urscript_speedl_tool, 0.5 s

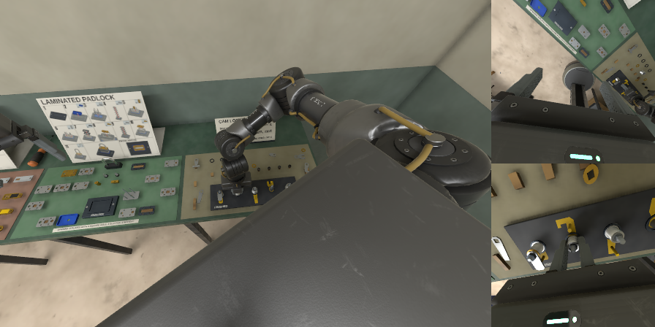R -35 709 310, 0 100 0, 99 0 12, 21. L -477 339 203, 0 100 0, 81 0 58, 110. Head -36 58. Camera 745, 0 85 53, 100 0 0

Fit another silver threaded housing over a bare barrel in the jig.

speedl(in_tool([0.001, 0.000, 0.007, 0.00, 0.00, 0.00]), a=5) # right
rq_move(172) # right
speedl(in_tool([0.000, 0.000, 0.000, 0.00, 0.00, 0.00]), a=5) # left
rq_move(0) # left
set_head([0.00, 0.00])
